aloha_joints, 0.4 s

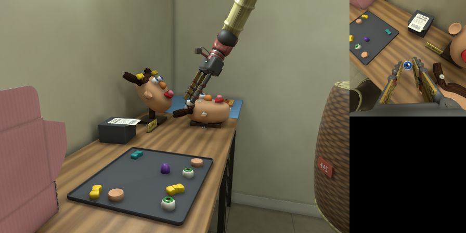R joints 58 34 30 81 53 44 55, 501 -462 167, 51 24 -83, 41 -91 -1, 30. Torso joints 388. Camera 533 557 360, 3 -97 -26, -100 -4 0
[1.012, 0.600, 0.515, 1.414, 0.928, 0.767, 0.968, 0.23, 0.388]

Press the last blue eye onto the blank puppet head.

[1.129, 0.733, 0.417, 1.252, 0.829, 0.847, 1.091, 0.15, 0.388]
